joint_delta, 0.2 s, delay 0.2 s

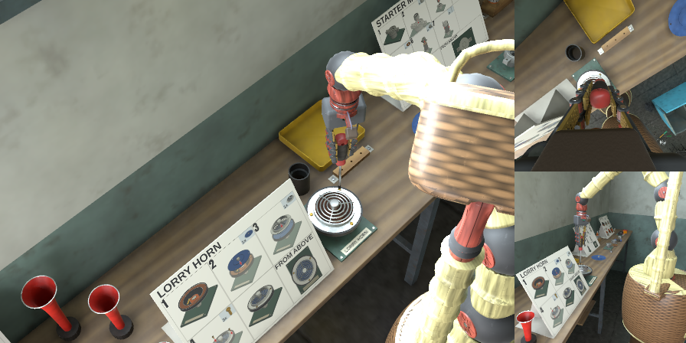R joints -7 7 24 97 0 51 17, 562 68 253, 0 0 -100, -17 -98 0, 30. Torso joints 258. Base. Camera -312 505 1552, 56 -14 -82, -34 -94 -7

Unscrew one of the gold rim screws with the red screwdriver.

R501502503501501494499470 B500500500
